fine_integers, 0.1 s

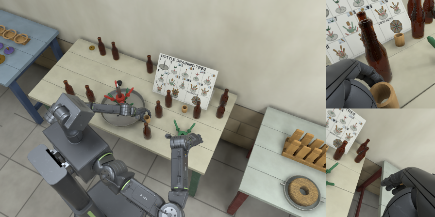R 440 -330 436, 0 0 -100, 100 0 0, 81, tips 13 -10 103, 18 89 104, 3 90 105, -11 90 102, -24 88 86. L 529 97 81, 8 -42 -90, -98 -18 0, 32, tips 13 -17 104, 20 -61 105, 5 -62 105, -8 -34 49, -18 -33 44. Base. Camera -83 -683 1727, 38 39 -84, 70 -71 -1
43999,-33011,43565,-22199,-22189,19,8060,1253,-1036,10329,1775,8899,10427,330,8962,10528,-1055,8990,10218,-2367,8784,8576,52930,9743,8070,21616,-18014,4878,3182,1272,-1679,10437,1967,-6059,10503,546,-6183,10498,-810,-3390,4881,-1780,-3322,4415,0,0,0

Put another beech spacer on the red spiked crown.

43977,-33015,43588,-22205,-22191,8,8060,1252,-1034,10329,1776,8898,10428,330,8961,10528,-1056,8989,10218,-2367,8783,8577,51685,11864,15006,22664,-16421,5439,1634,1371,-3381,10086,1929,-5444,10402,491,-5362,10299,-813,-3481,4768,-1762,-3370,4324,-12,-28,-1
